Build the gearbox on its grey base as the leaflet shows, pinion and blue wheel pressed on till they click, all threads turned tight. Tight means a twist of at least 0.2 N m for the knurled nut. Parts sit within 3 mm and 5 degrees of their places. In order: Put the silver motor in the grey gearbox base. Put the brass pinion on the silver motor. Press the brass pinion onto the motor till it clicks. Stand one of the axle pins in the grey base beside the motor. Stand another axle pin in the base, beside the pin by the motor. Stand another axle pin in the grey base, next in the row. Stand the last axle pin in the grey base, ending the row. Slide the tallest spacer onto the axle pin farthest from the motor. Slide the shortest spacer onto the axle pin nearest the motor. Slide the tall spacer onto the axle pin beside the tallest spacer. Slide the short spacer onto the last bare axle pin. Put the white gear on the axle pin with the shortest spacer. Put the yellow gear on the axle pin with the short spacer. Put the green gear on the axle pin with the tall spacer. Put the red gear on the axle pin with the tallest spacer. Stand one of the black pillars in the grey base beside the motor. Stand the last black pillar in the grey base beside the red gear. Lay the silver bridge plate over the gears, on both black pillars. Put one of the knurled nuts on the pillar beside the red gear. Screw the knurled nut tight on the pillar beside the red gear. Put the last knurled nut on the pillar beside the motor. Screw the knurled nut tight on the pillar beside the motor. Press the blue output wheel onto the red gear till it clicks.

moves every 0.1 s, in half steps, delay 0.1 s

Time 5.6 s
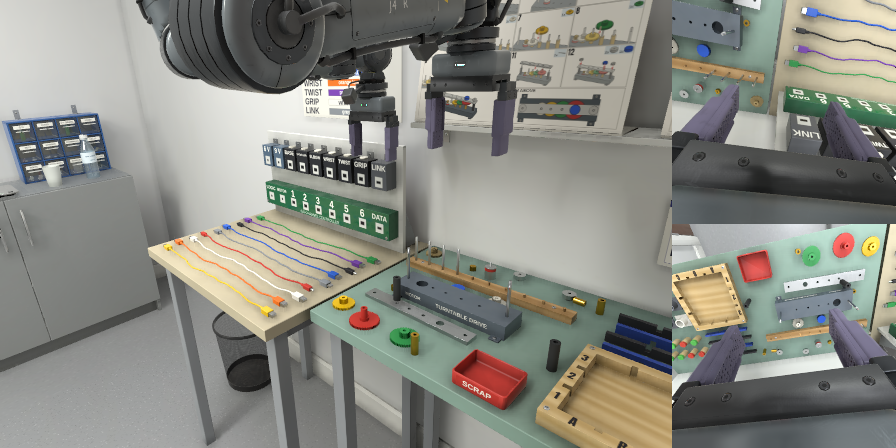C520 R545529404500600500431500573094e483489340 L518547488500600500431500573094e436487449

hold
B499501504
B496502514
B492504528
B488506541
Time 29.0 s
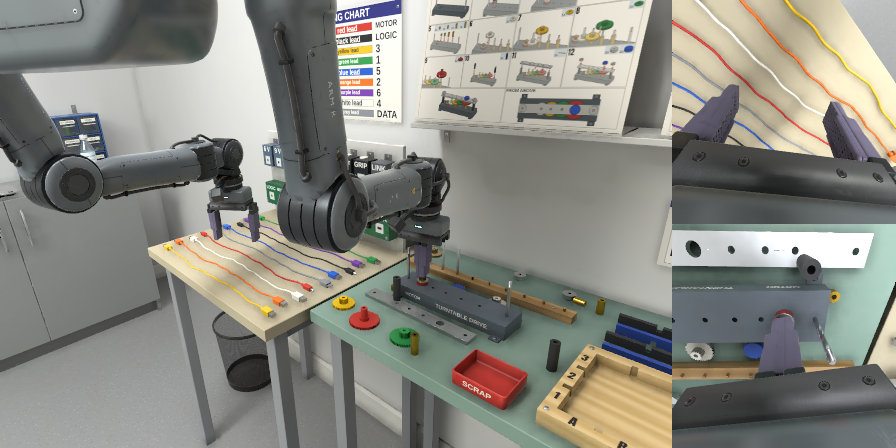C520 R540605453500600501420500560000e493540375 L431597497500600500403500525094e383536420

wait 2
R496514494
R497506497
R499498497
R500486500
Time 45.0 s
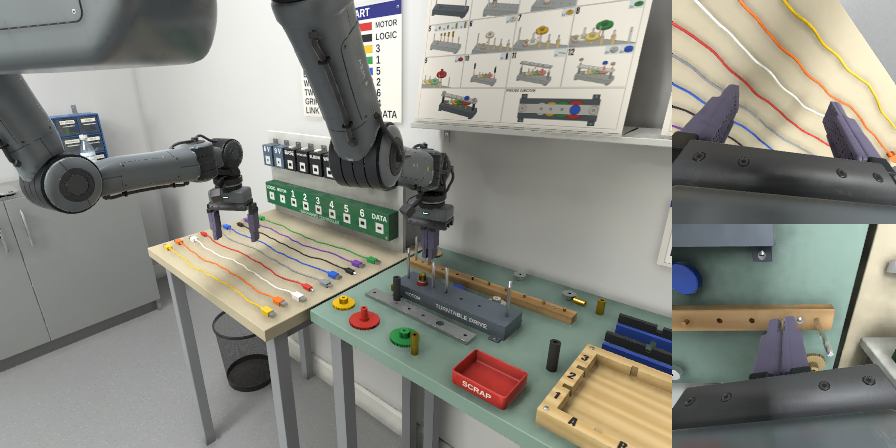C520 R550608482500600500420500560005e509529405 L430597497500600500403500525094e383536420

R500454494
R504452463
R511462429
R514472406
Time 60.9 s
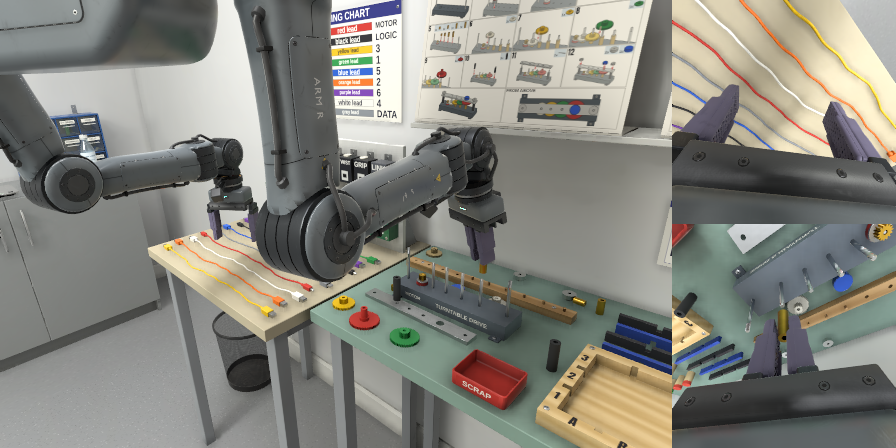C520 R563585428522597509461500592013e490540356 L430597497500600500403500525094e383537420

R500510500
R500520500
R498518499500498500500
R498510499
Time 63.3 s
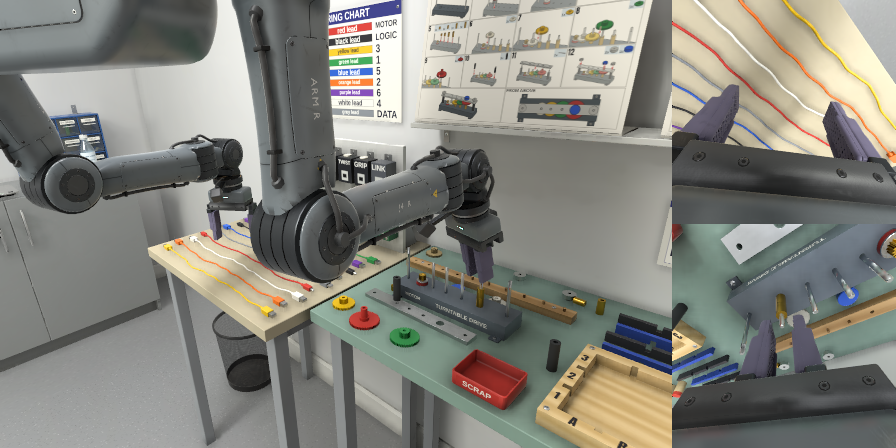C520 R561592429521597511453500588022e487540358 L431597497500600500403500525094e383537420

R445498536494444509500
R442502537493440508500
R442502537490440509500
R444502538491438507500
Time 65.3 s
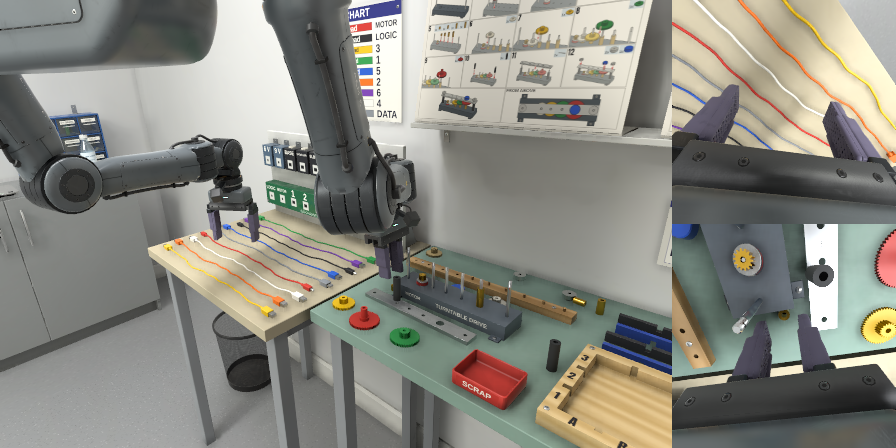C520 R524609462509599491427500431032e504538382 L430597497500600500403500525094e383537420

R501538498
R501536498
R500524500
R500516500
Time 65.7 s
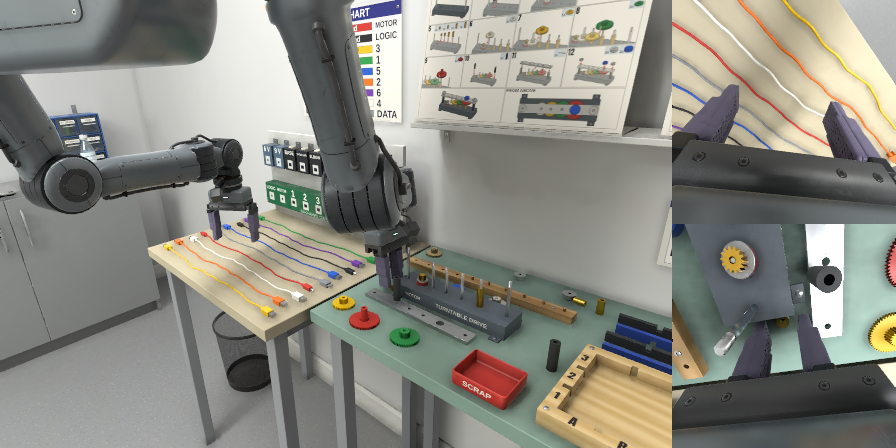C520 R525615462508599491427500431032e506537383 L430597497500600500403500525094e383537420

R500510500500500500468
hold
R500500500
hold
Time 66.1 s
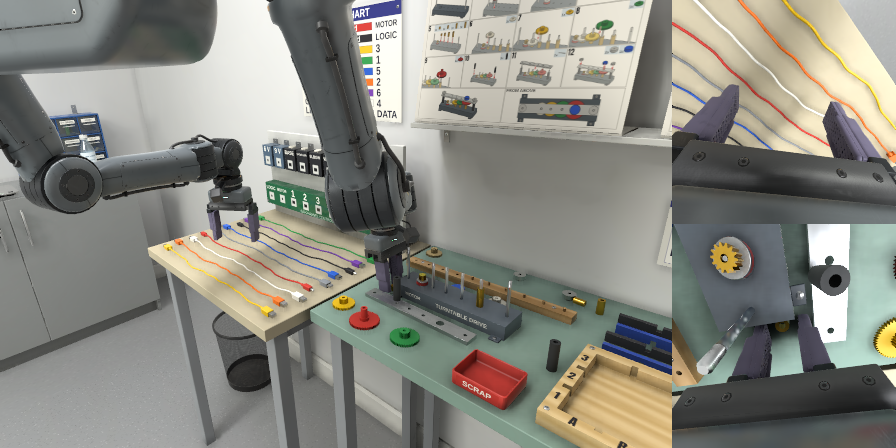C520 R524617462508599491427500431032e507537383 L430597497500600500403500525094e383537420

hold
hold
R500498500
R500490500
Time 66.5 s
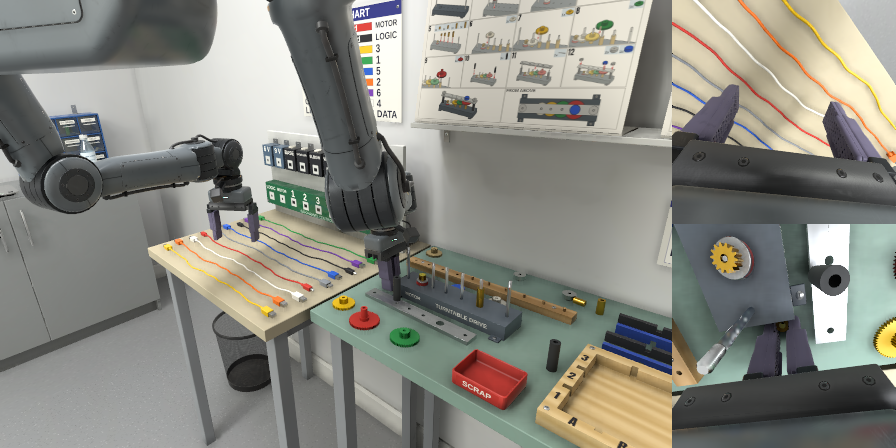C520 R524617462508599491427500431012e507537383 L430597497500600500403500525094e383537420

R500478500
R500460500
R498444499500504500500
R500424500503522499500
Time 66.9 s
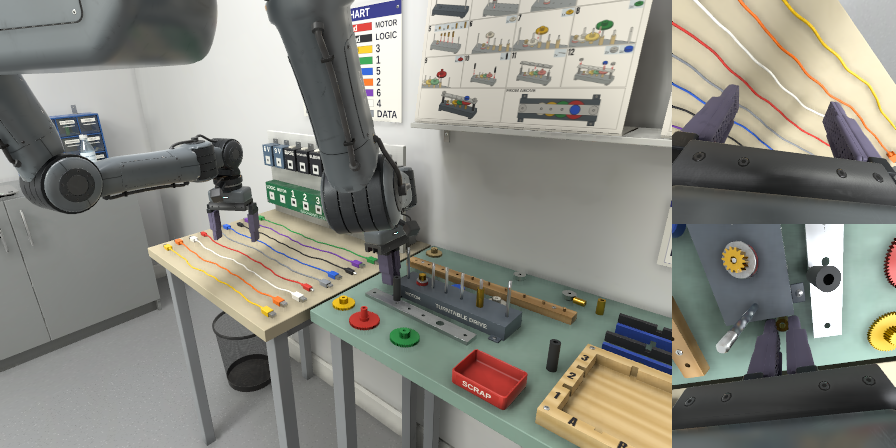C520 R525612462508599491427500431012e505538382 L430597497500600500403500525094e383537420

R503412499505544498500
R503434497507556499500
R505464498512562498500
R505478498514562497500
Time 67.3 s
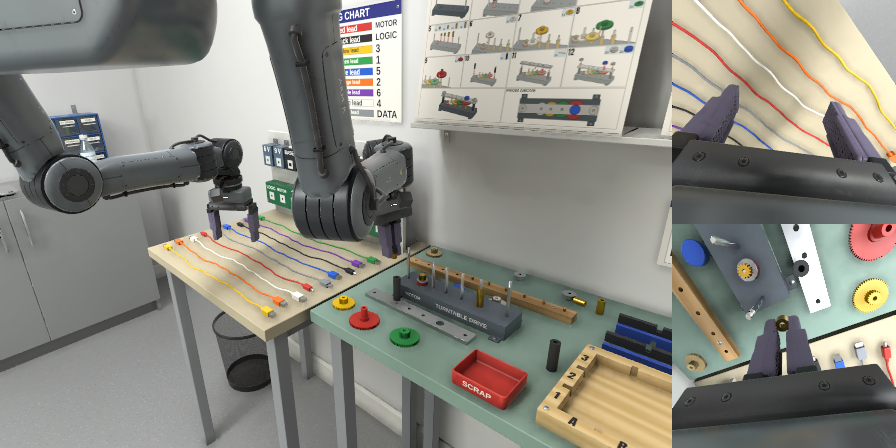C520 R525595462507600494408504460012e496539379 L430597497500600500403500525094e383537420

R504482500514562497500
R504484500513562501500
R504484500511560504500
R503484499508560507500
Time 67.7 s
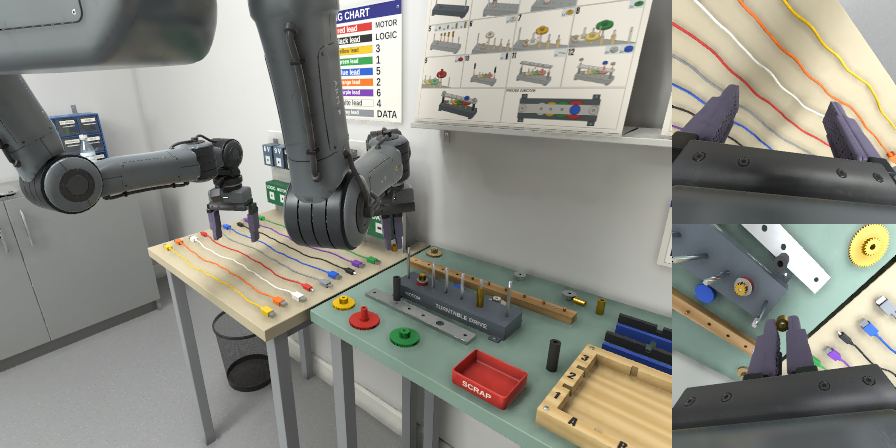C520 R526591461506600501400506508012e493540376 L430597497500600500403500525094e383537420

R501486496503560508500
R503490497503560508500
R503494497503560508500
R503496497503562508500
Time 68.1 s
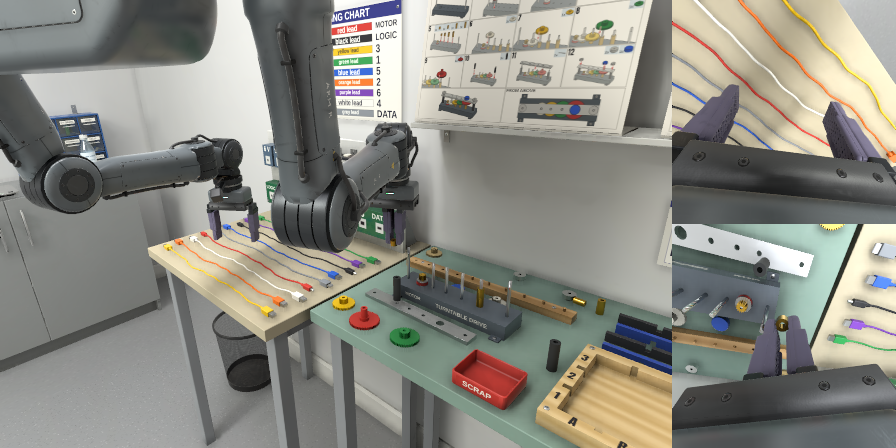C520 R527588461502600503411500546012e491540376 L430597497500600500403500525094e383537420

R503498499505560509500
R503498499506560507500
R503498497503560508500
R505498498503560508500
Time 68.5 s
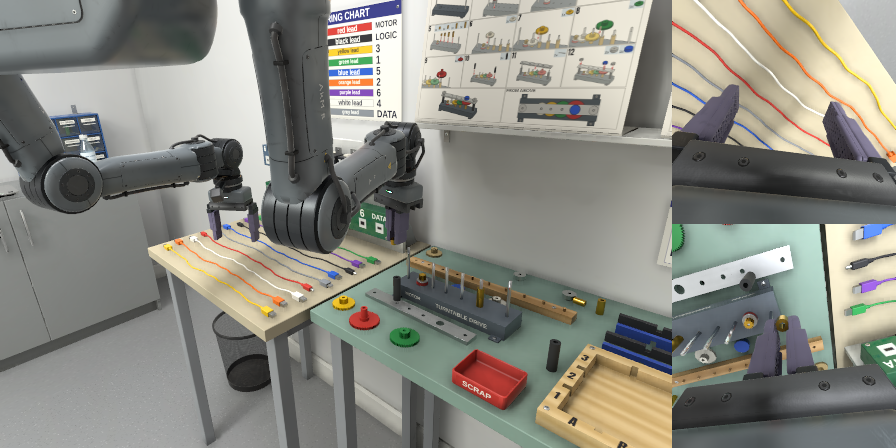C520 R527587461498600507443493582012e488540376 L430597497500600500403500525094e383537420

R504498500505560509500
R503500499505560509500
R503500497503560508500
R505498498498560510500
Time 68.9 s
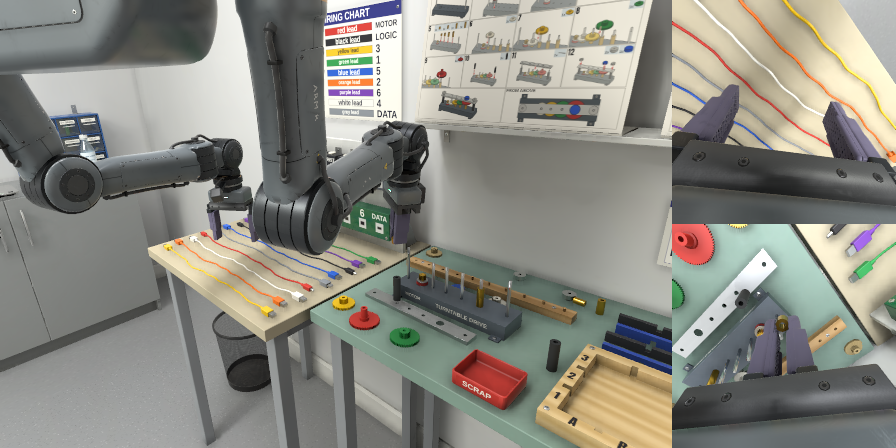C520 R528587460495599512486487598012e485540376 L430597497500600500403500525094e383537420

R503498497493562512500
R503500497491562512500
R504500495489560511500
R505500493490560509500
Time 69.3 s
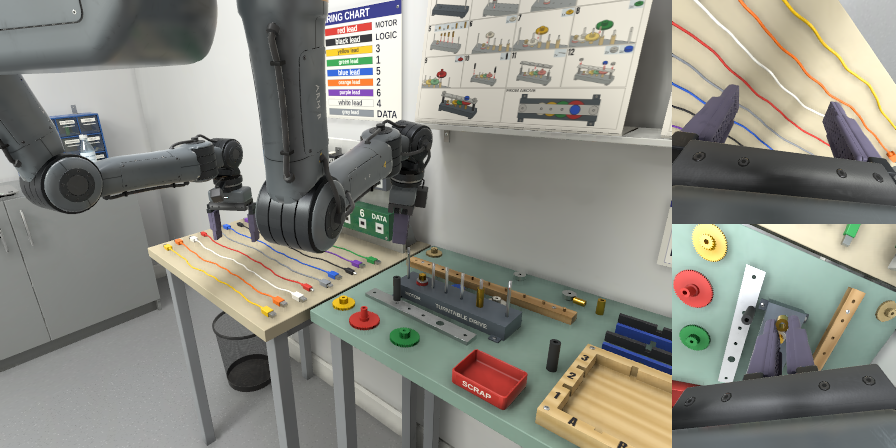C520 R529587459493599512534491594012e487540377 L430597497500600500403500525094e383537420

R510500491491558507500e513500501
R534502475494544504500
R561506455497526501500
R575516446500512500500
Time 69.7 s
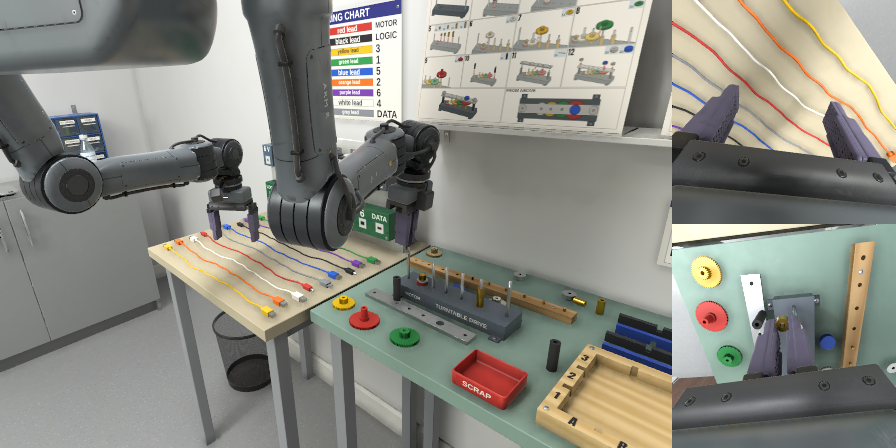C520 R534587455491599509570500571012e490540377 L430597497500600500403500525094e383537420

R569524450
R540518471
hold
hold
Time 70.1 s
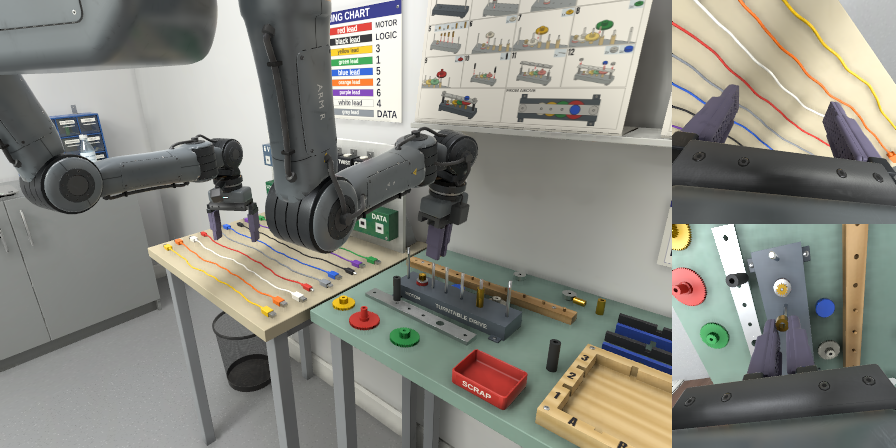C520 R546591446491599509573500569012e489540377 L431597497500600500403500525094e383537420

R500500500
hold
hold
R502510501
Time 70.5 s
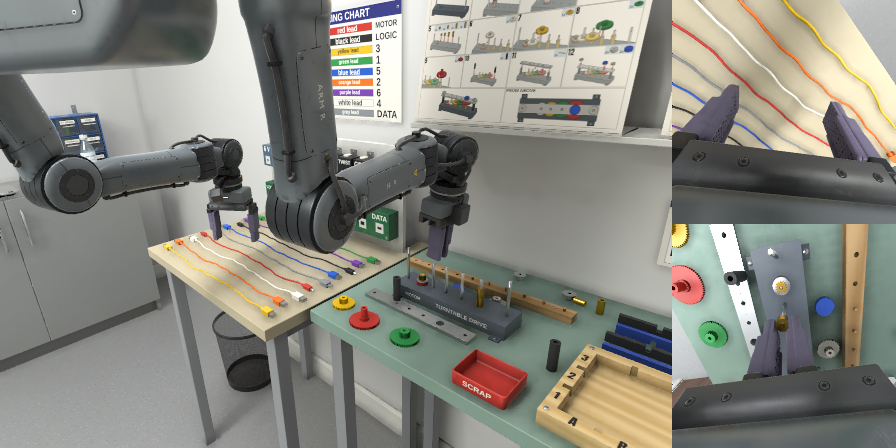C520 R546591446492599509573500569012e490540377 L430597497500600500403500525094e383537420

R501518503
R499516502
R500510500
R501508498
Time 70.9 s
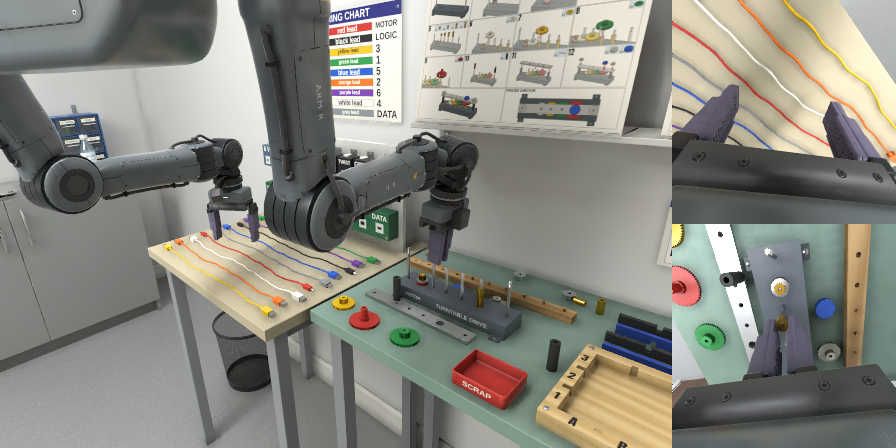C520 R546594447492599509573500569012e489540378 L430597497500600500403500525094e383537420

R500510500
hold
hold
hold
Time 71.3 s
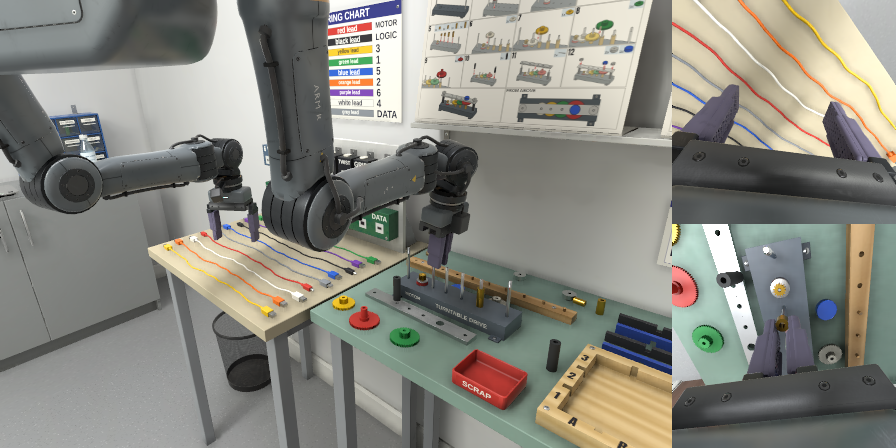C520 R546596446492599509572500569012e488540379 L430597497500600500403500525094e383537420

hold
R500524500
R500548500
R500558500
R500554500
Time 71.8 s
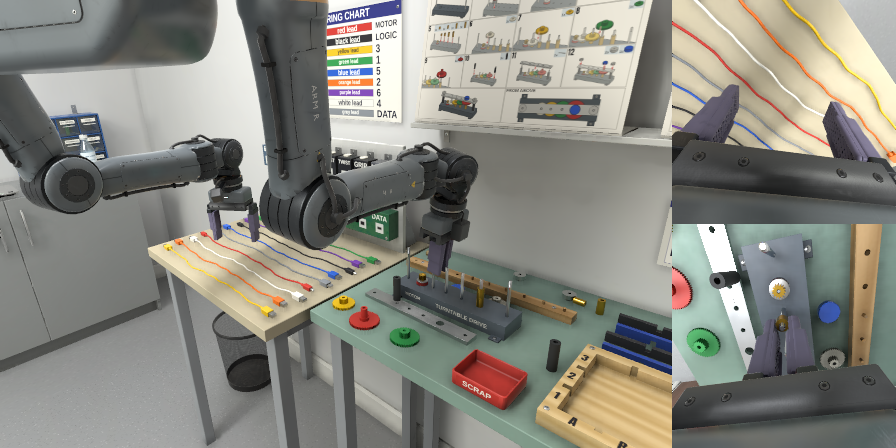C520 R546601446491599509572500569012e487539381 L431597497500600500403500525094e383537420

R500536500
R500516500500500500510
hold
hold
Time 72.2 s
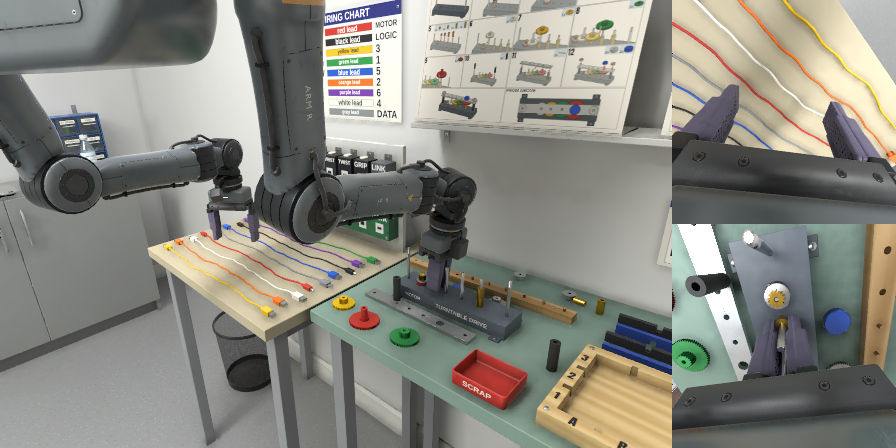C520 R546609446491599509572500569012e485539384 L430597497500600500403500525094e383537420

hold
R500492500
R500456500
R500422500
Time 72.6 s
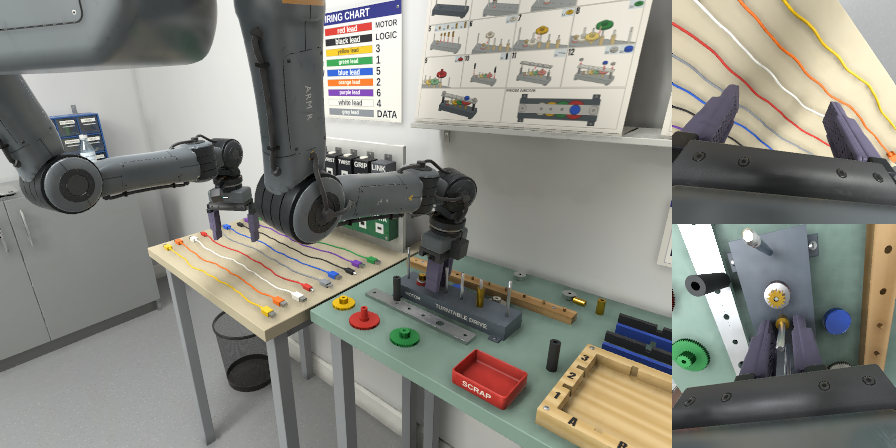C520 R546609446491599509573500569022e485539384 L430597497500600500403500525094e383537420

R500430500
R505456498500498500510
R531470493497490497500
R562478484494480493500
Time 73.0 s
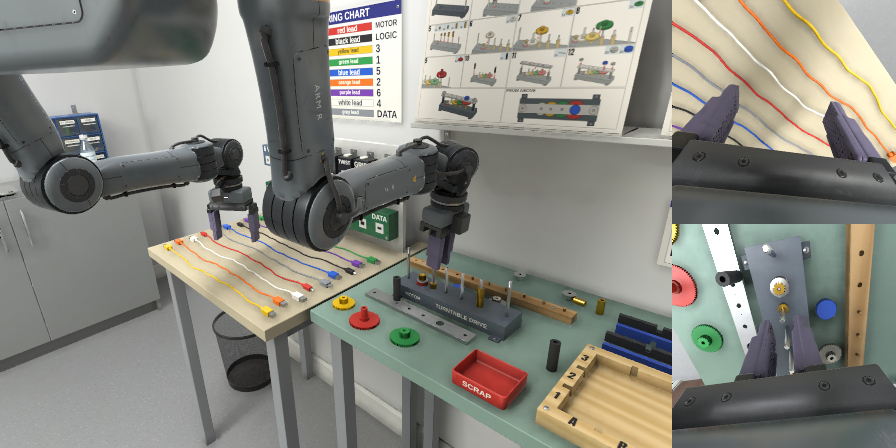C520 R547594446492599509571500570022e491540378 L430597497500600500403500525094e383537420

R585490480492474493500
R592502479493470491500
R595510478494468489500
R596516476492468488500
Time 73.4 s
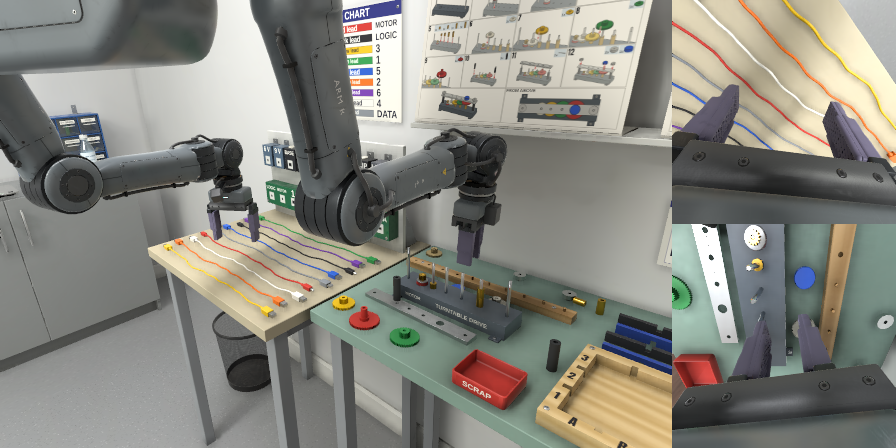C520 R564593442497600503558500581032e500539380 L431597497500600500403500525094e383537420

R598516476493468486500
R599516479494468487500
R597520478496468488500
R597520478497468486500
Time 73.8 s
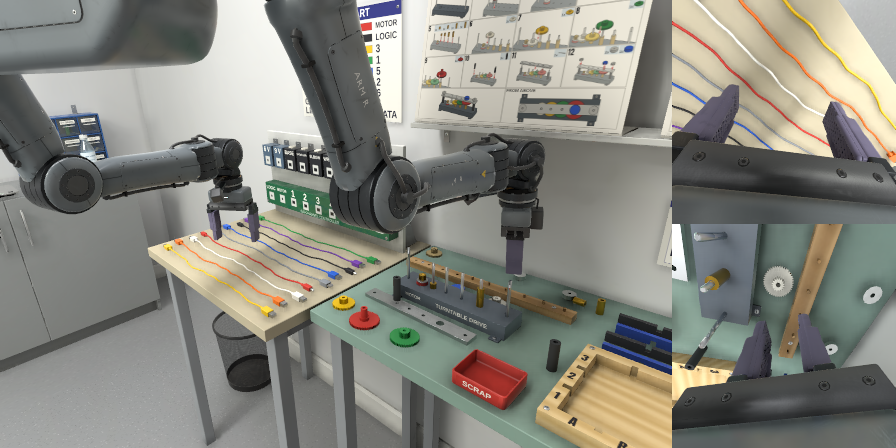C520 R585596437506600497536501593032e512536382 L430597497500600500403500525094e383537420

R597518478497470486500
R596516480499470487500
R597514483500468485500
R594514481501470486500
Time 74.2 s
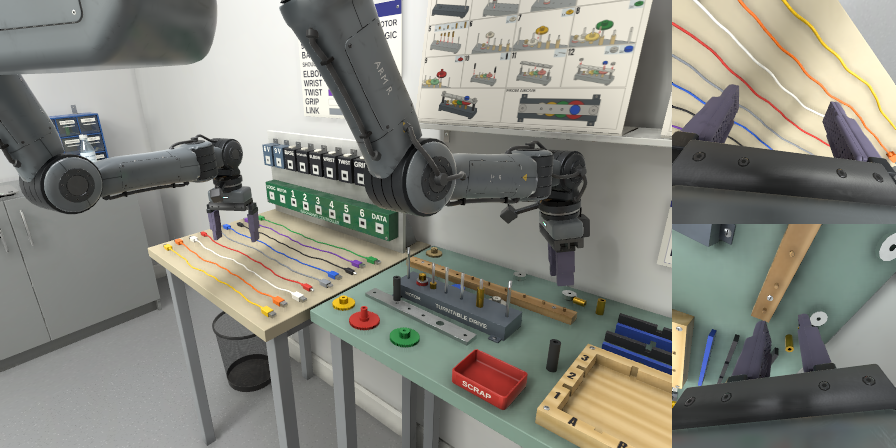C520 R606600432516599498513500599032e523531384 L430597497500600500403500525094e383537420

R569516484502478490500
R542518491500486494500
R516514498500492496500
hold
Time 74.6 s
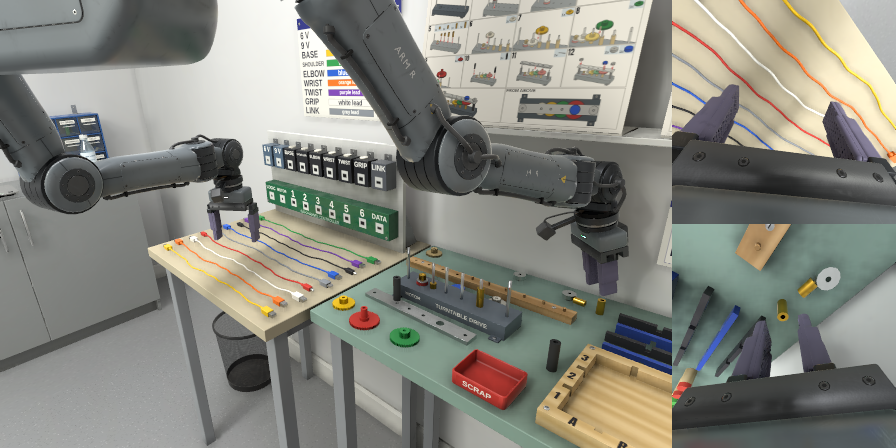C520 R622604429523597501495500600032e534526386 L431597497500600500403500525094e383537420

R500502500
hold
hold
hold
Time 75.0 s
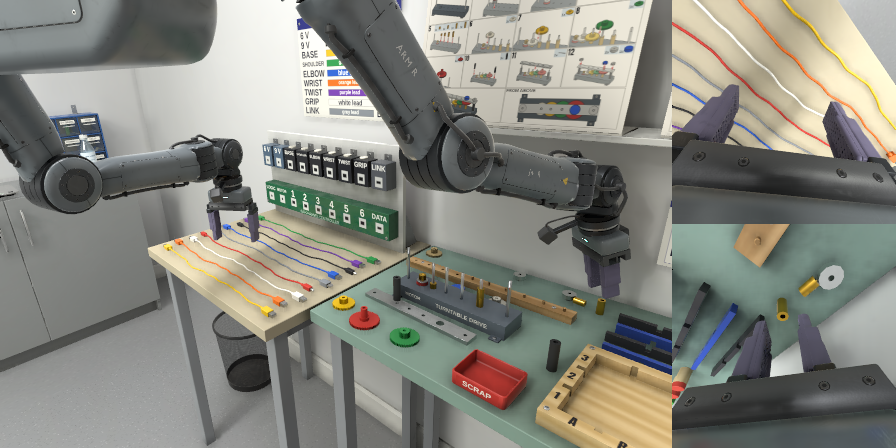C520 R623605429524597501494500600032e534526385 L430597497500600500403500525094e383537420

hold
R498516499
R498532499
R498534499
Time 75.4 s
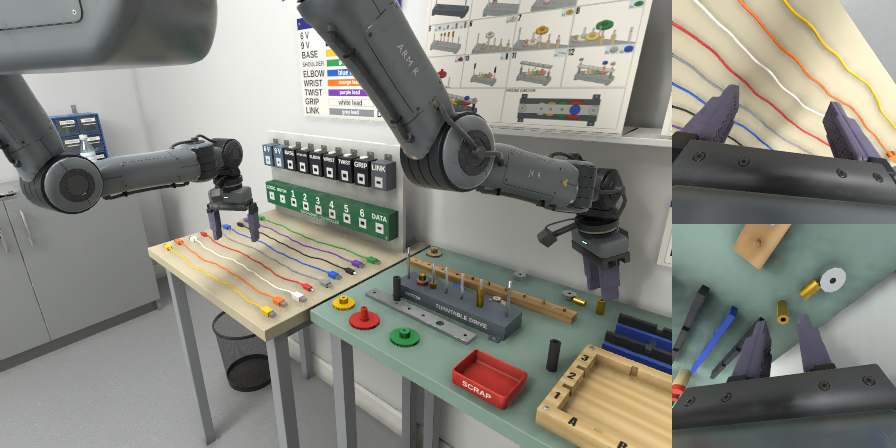C520 R622607429524597501494500600032e534525386 L431597497500600500403500525094e383537420

R500528500
R500520500
R500510500
R500504500
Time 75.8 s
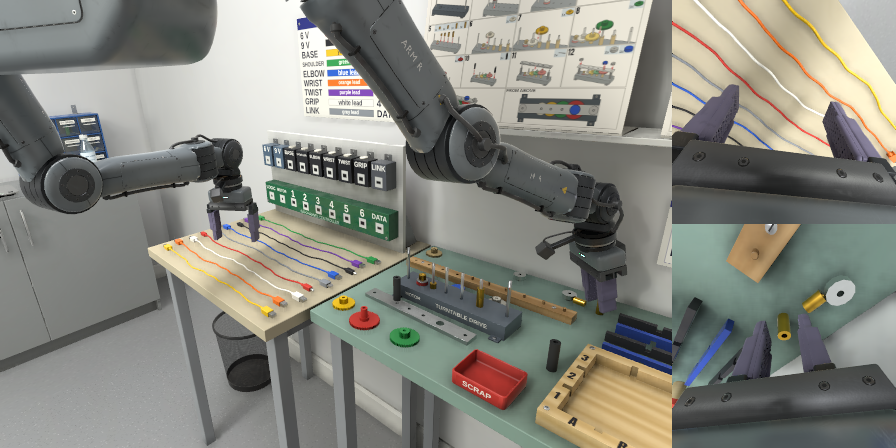C520 R622613429524597501494500600032e536523388 L430597497500600500403500525094e383537420

hold
hold
R500500500500500500468
hold
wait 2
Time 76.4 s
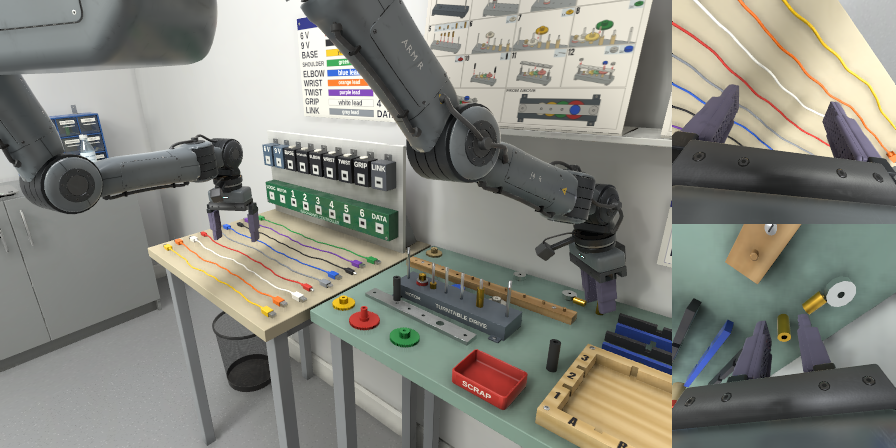C520 R622613429524597501494500600025e536523388 L430597497500600500403500525094e383537420

hold
hold
R500498500
R500490500
R496478500
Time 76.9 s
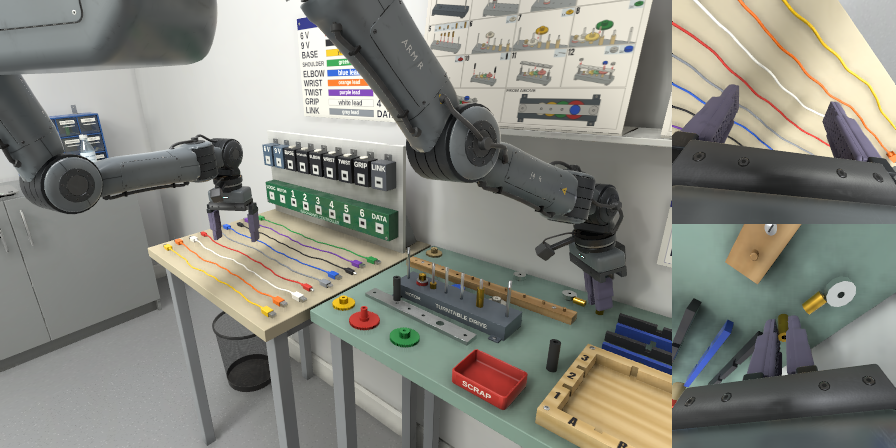C520 R622613429524597501494500600012e536523388 L430597497500600500403500525094e383537420

R466468504500490500500
R432460508500480500500e432550449
R409462507500474500500
R402464508500470500500
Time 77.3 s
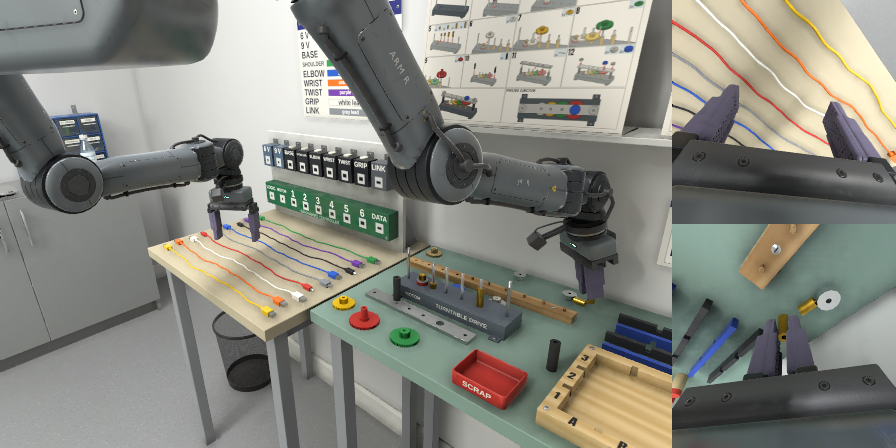C520 R615606430524597503487500599012e527530381 L431597497500600500403500525094e383537420

R401466510499468502500
R399466511499468502500
R399466511499468502500
R397466511500468500500
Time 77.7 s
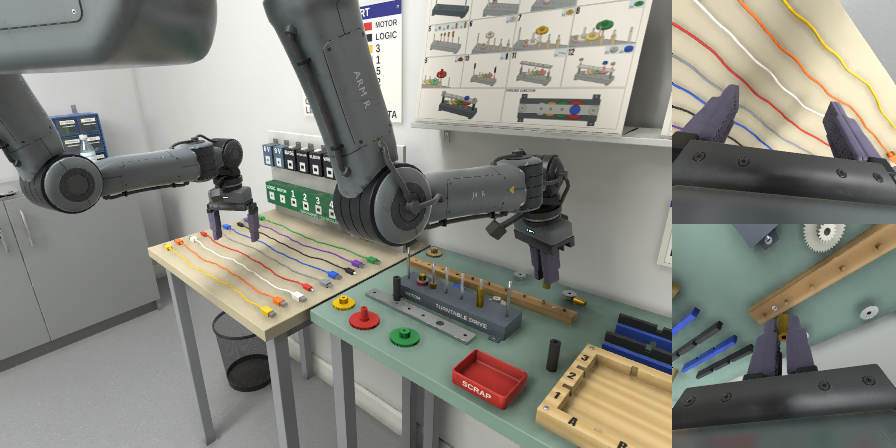C520 R593598432523597509464500593012e509538372 L430597497500600500403500525094e383536420

R397466511502470501500
R398468509499470502500
R399474511499468502500
R403480511500468500500
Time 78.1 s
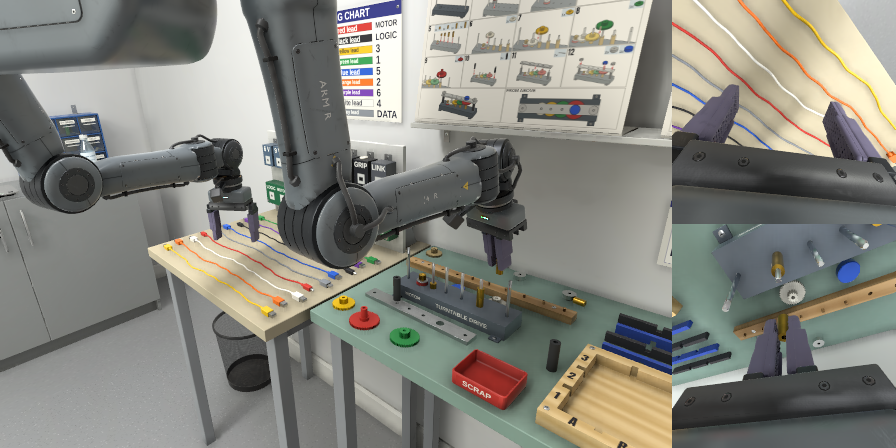C520 R571590434520597514444500583012e493540365 L430597497500600500403500525094e383536420

R432488508500478500500
R473496502
hold
hold
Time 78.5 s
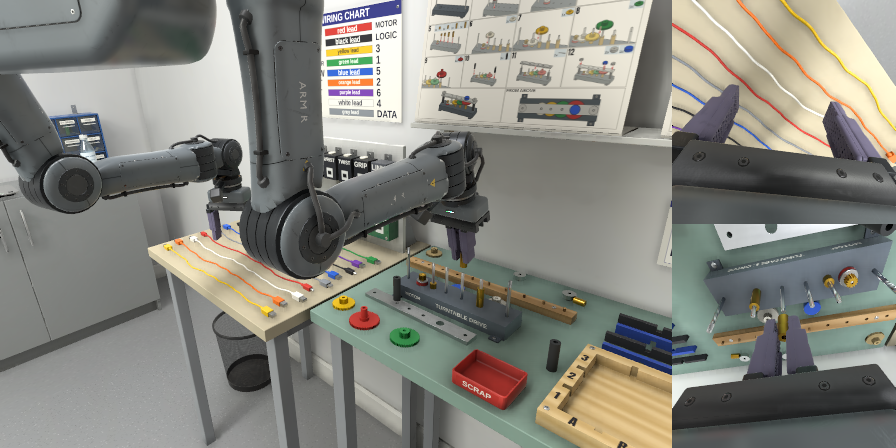C520 R556587435518597517431500573012e485540361 L430597497500600500403500525094e383536420

R500512500
R498520499
R500516500
R500510500
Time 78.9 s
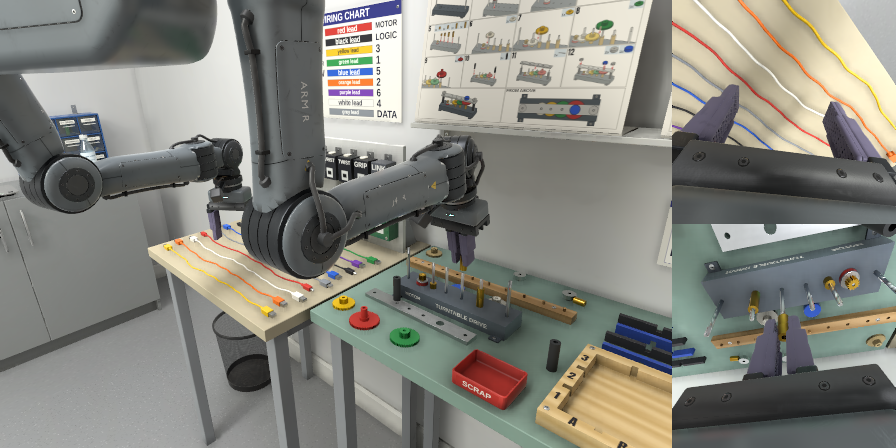C520 R556590435518597516432500573012e486540360 L430597497500600500403500525094e383536420

R500510500
R500510500
hold
hold
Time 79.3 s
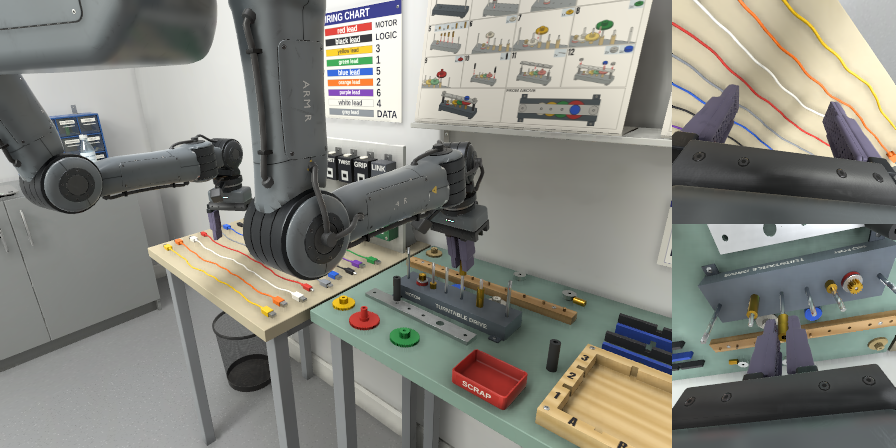C520 R556592435518597516431500573012e486540360 L430597497500600500403500525094e383536420

R500500500
hold
R500504500
R500524500
R501546498
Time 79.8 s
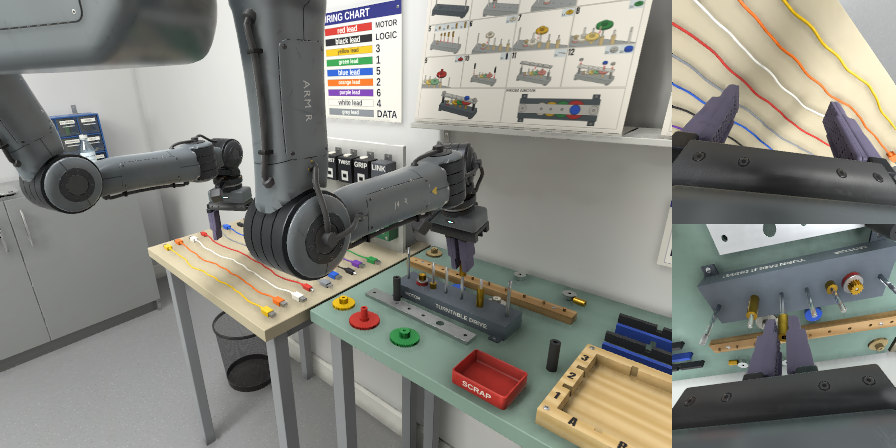C520 R556592435518597517431500573012e487540359 L430597497500600500403500525094e383536420

R501556498
R500552500
R502534501
R500516500500500500510
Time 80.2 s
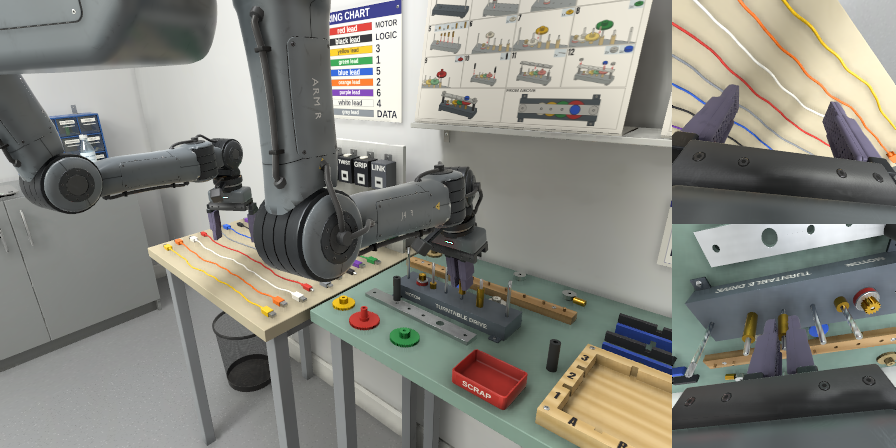C520 R557604435518597516431500573012e490540357 L430597497500600500403500525094e383536420

R500506500
hold
hold
hold
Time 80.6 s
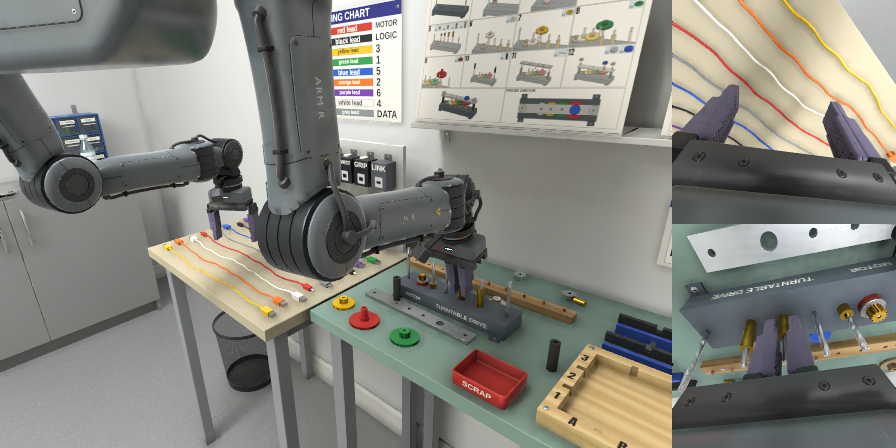C520 R557606435518597516431500573019e491539357 L430597497500600500403500525094e383536420

hold
R502494501
R500472500
R500448500
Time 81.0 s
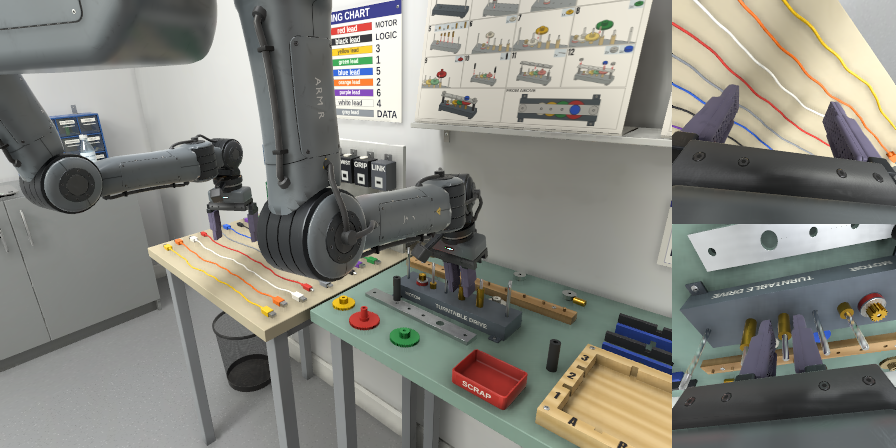C520 R557605435518597516432500573022e491540357 L430597497500600500403500525094e383537420

R500438500
R499436502
R499436502
R500444500
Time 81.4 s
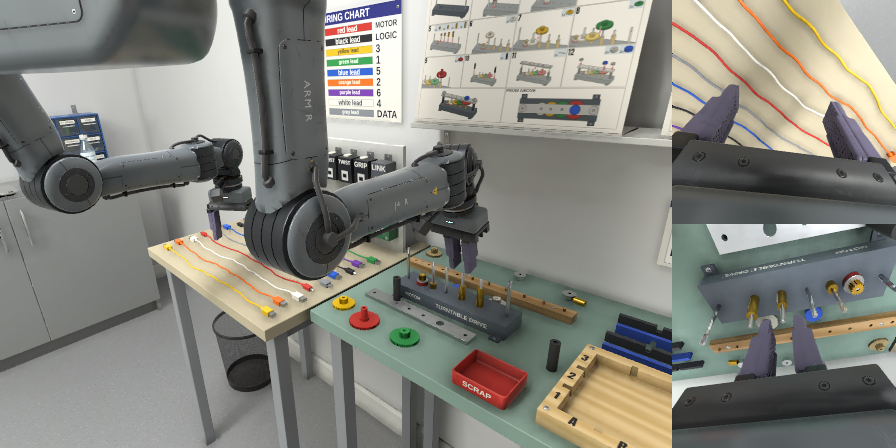C520 R557591435518597517431500573022e487540359 L430597497500600500403500525094e383536420

R500466500
hold
hold
hold
R500500500 B499499501
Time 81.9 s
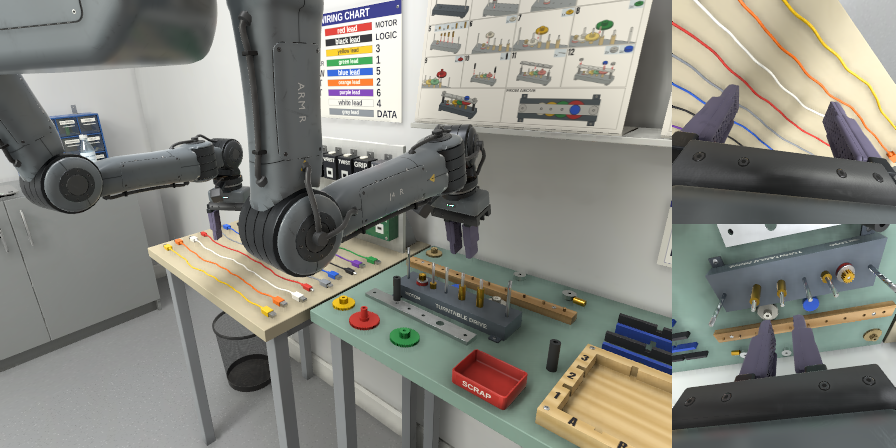C520 R557585435518597516431500573022e484540362 L430597497500600500403500525094e383536420

B495496506
B485490516
B474483528
B465477539
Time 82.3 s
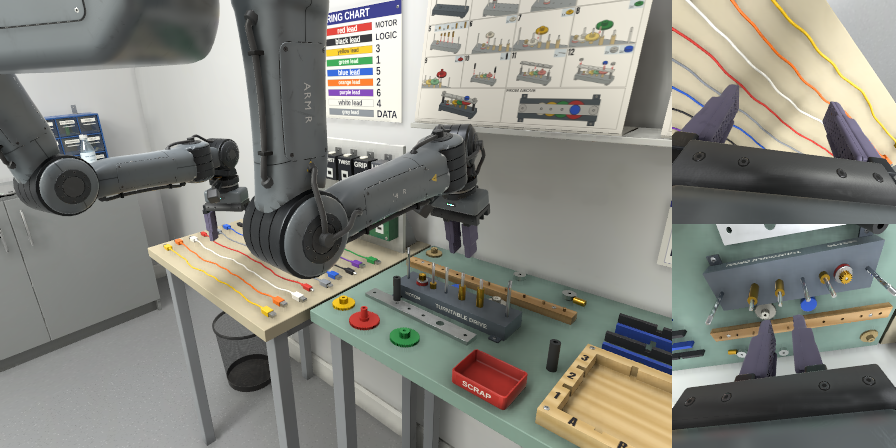C520 R556584436517597517429500571022e486540360 L428596493500600500402500521094e383536416

B458471548
B453467555
B450464558
B449464559
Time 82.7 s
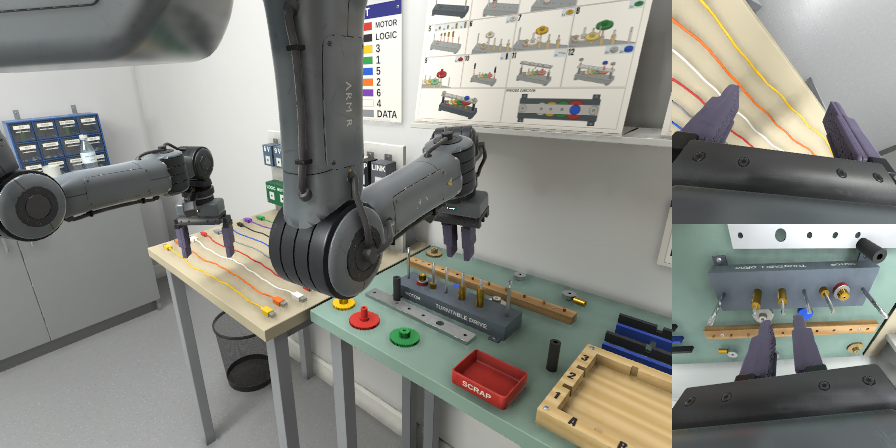C520 R554585432515597519419500559022e495540349 L419597469500600500400500506094e385536389

B450465557
B453467553
B459471547
B467477539
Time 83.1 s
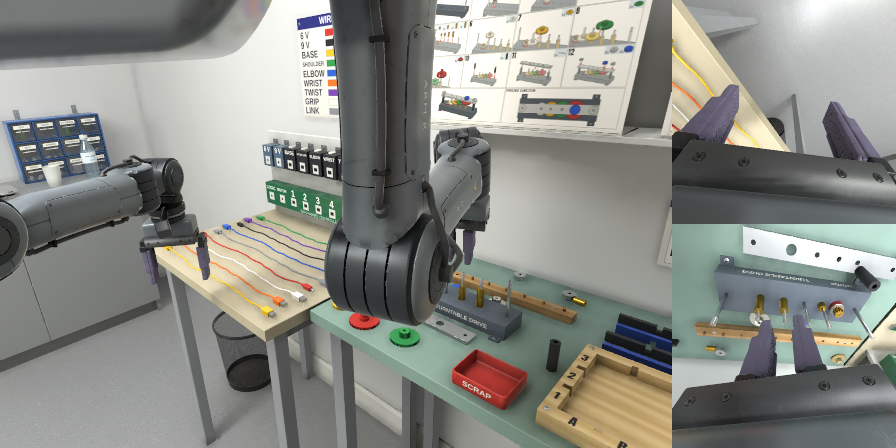C520 R553585428511597521410501543022e512540334 L413597439500600500401500488094e396537350

B476483529
B485490517
hold
hold
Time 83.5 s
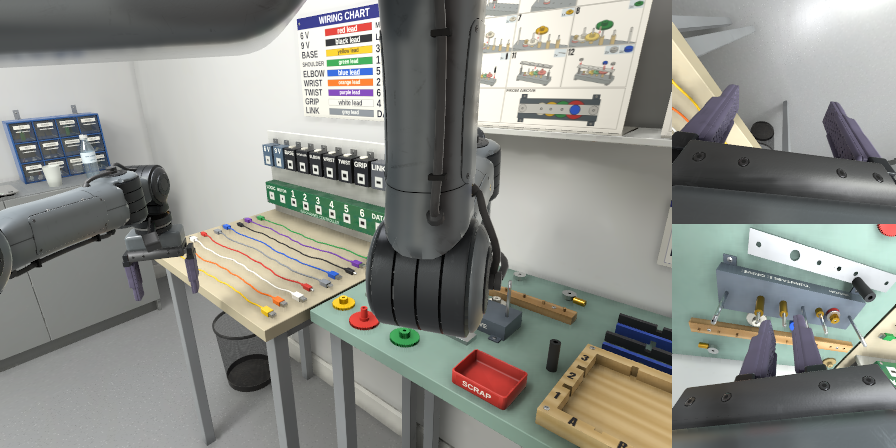C520 R552585427509597522407501537022e517540331 L412597430500600500402500482094e401537340

hold
hold
hold
hold
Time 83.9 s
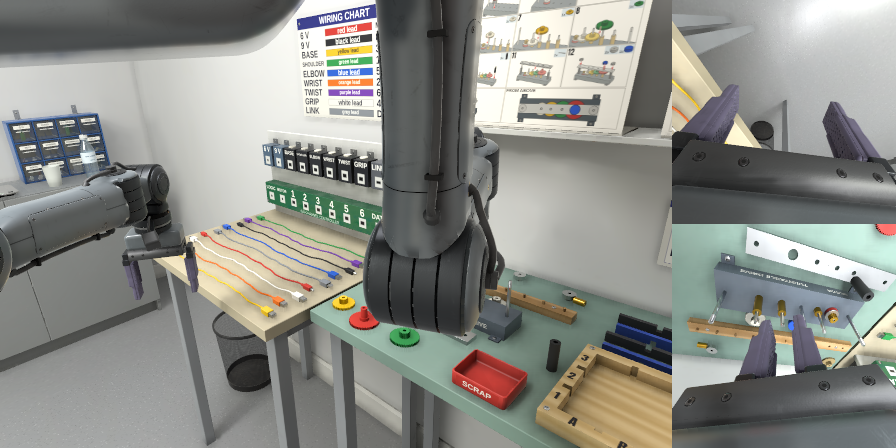C520 R552585428509597522407500537022e517540331 L412597431500600500402500482094e401536341

hold
R517502500489524506510
R533504498478546511500
R539508500477554515500
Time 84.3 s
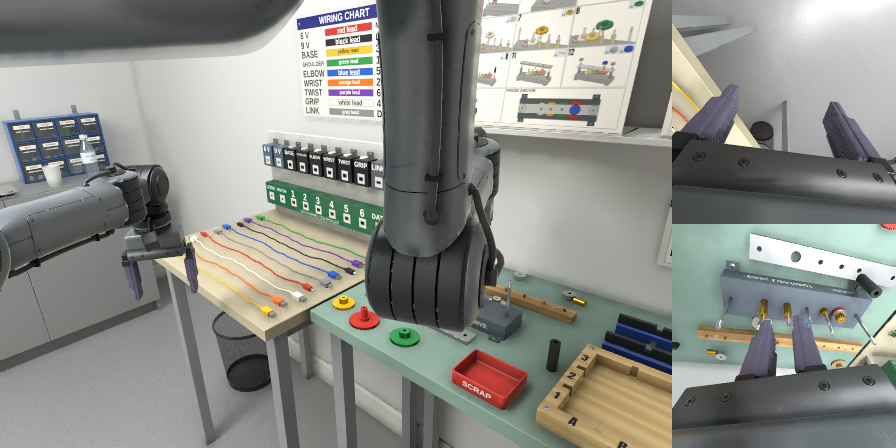C520 R554585427508598516413500549022e518540333 L411597430500600500402500482094e401536341

R537516500477554519500
R533520498478554522500
R532520500480554522500
R533518503482554523500
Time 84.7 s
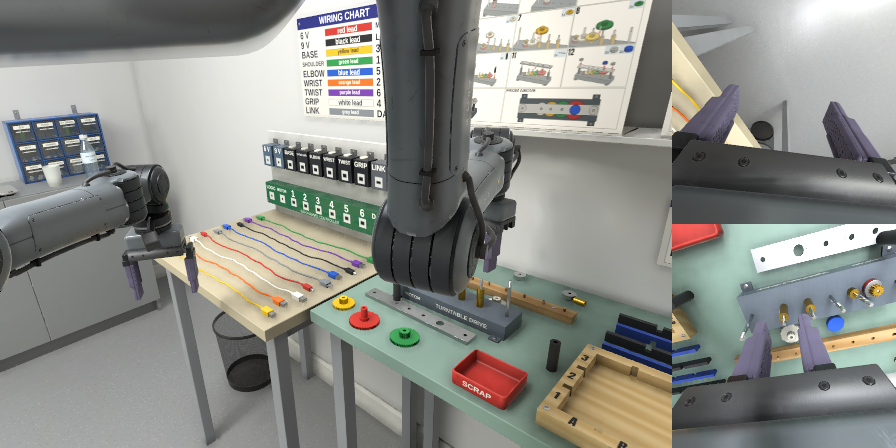C520 R562589427496600498440499580032e520540348 L412597430500600500402500482094e401537341

R533518504486554525500
R533518504490554526500
R532518506492554527500
R531518508496554526500
